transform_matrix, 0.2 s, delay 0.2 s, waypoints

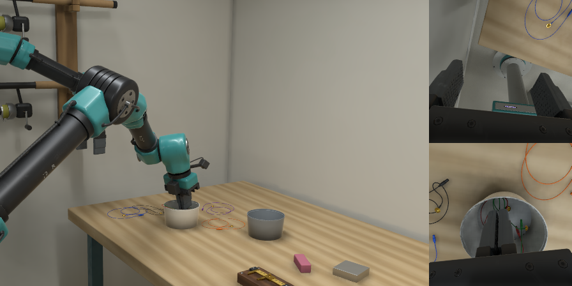R 768 -27 61, 27 4 -96, 14 -99 0, 1. L 629 278 206, 0 0 -100, 0 -100 0, 94. Camera -269 -1138 521, 71 68 -17, 69 -72 3
right matrix: 0.951 0.144 0.275 0.768 0.139 -0.990 0.038 -0.027 0.278 0.002 -0.961 0.061; gripper: 0.001
left matrix: 1.000 0.000 0.000 0.629 0.000 -1.000 0.000 0.278 0.000 0.000 -1.000 0.206; gripper: 0.094

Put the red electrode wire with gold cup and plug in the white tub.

right matrix: 0.961 -0.004 0.277 0.773 -0.003 -1.000 -0.003 -0.029 0.278 0.002 -0.961 0.083; gripper: 0.003
